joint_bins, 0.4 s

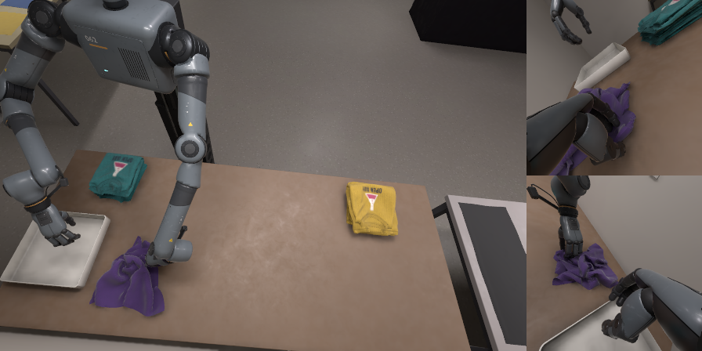R joints 39 40 -57 90 47 -49 16, 604 -83 176, -6 -2 -100, 77 63 -6, 35, tips 16 21 124, 26 72 125, 6 73 125, -15 73 121. L joints 47 25 -61 28 118 -51 -93, 590 201 17, 0 -5 -100, -28 96 -4, 27, tips 17 -26 123, 26 -69 125, 6 -69 124, -14 -68 121. Torso joints 857. Base. Camera 707 575 1085, -49 -6 -87, -25 97 7

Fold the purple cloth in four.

128 128 128 128 128 128 128 91 128 128 128 128 128 128 128 128 128 128 128 128 127 130 127 132 128 129 130 0 129 114 123 127 136 126 128 132 127 128 129 128 128 128 128 128
